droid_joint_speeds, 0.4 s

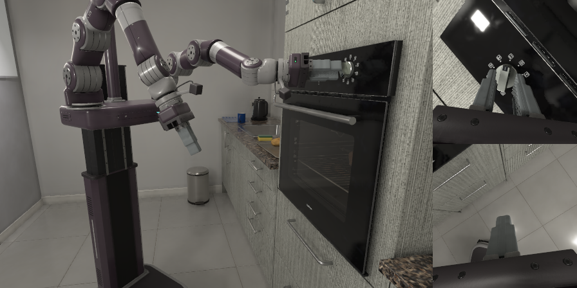R joints 3 37 5 107 66 12 93, 556 -171 1140, 43 17 -89, 37 -93 0, 0. L joints -16 72 -4 45 66 -46 -22, 818 118 1338, 91 41 0, -34 74 -58, 29. Torso joints 912. Camera 1001 -668 1310, -58 78 -23, 80 60 -1

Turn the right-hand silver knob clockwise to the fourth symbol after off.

[0.00, 0.01, -0.01, 0.00, -0.02, 0.00, 0.02, 1.00, -0.20, -0.65, 0.36, 0.84, -0.24, -0.41, 0.52, 0.00, 0.000]
